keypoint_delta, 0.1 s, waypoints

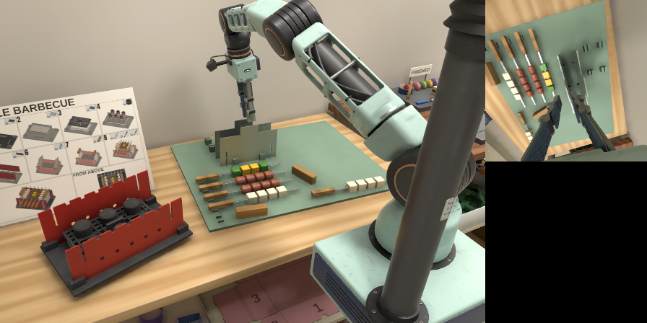R 25 552 1171, 16 99 6, -36 0 93, 25. Base. Camera 1575, 1 53 85, 100 -1 0

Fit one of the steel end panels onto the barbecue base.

R502500503500500500500500500 B500500500
